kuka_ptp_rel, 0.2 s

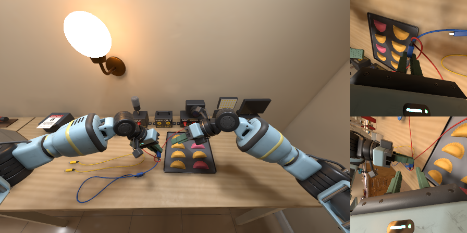R joints 73 34 -56 108 88 -62 27, 460 -10 988, 2 79 -61, 52 -53 -67, 38. L joints 87 40 -78 107 82 -65 62, 465 77 913, 4 -48 -88, 3 88 -47, 11. Torso joints 458. Base. Head 0 41. Camera 166 0 1382, 75 0 -66, 0 -100 0

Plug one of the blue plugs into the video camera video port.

R: PTP_REL {A1 0.14, A2 -0.72, A3 -0.26, A4 -0.67, A5 -0.37, A6 0.09, A7 -0.03}
L: PTP_REL {A1 -1.47, A2 1.83, A3 0.94, A4 3.22, A5 -3.37, A6 4.08, A7 8.47}
L: GRIP(0.0)
